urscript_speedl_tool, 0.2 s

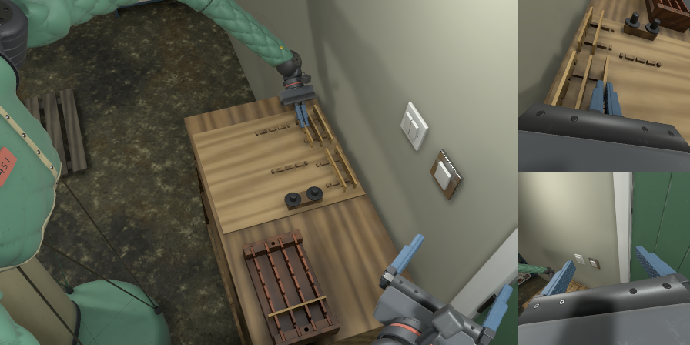R 263 593 267, 63 12 76, 77 -7 -63, 110. L 155 1233 1078, 25 57 -78, -95 0 -31, 4. Camera 1285, 0 81 58, 100 0 0

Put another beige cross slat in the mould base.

speedl(in_tool([0.000, 0.000, 0.000, 0.00, 0.00, 0.00]), a=5) # right
rq_move(0) # right
speedl(in_tool([0.165, 0.007, -0.087, 0.03, 0.01, -0.04]), a=5) # left
rq_move(254) # left
